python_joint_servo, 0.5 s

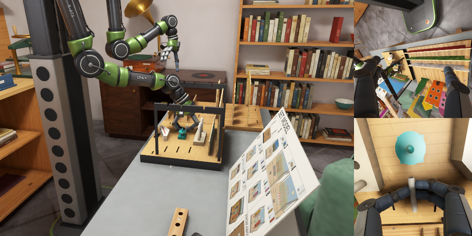R joints -35 4 72 -30 -46 -131, 471 5 13, 0 0 -100, -100 -2 0, 7, tips 0 -13 128, 12 11 131, -12 11 131. L joints 47 -7 125 7 -106 -151, 318 379 249, 0 -56 -83, 36 77 -53, 126, tips 0 75 146, 12 -74 147, -12 -75 147. Torso joints 783. Base. Camera 658 -1084 529, -19 91 -38, 98 20 0
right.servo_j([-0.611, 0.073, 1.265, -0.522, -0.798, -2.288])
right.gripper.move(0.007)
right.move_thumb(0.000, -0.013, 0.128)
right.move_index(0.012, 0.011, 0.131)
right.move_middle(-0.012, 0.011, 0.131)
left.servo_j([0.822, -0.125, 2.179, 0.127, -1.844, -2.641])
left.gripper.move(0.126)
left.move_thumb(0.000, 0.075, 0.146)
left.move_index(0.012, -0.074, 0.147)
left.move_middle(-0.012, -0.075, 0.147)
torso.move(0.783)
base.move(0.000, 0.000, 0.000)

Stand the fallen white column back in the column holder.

right.servo_j([-0.610, 0.054, 1.352, -0.491, -0.857, -2.334])
right.gripper.move(0.000)
right.move_thumb(0.000, -0.011, 0.127)
right.move_index(0.012, 0.009, 0.130)
right.move_middle(-0.012, 0.009, 0.130)
left.move_middle(-0.012, -0.074, 0.147)
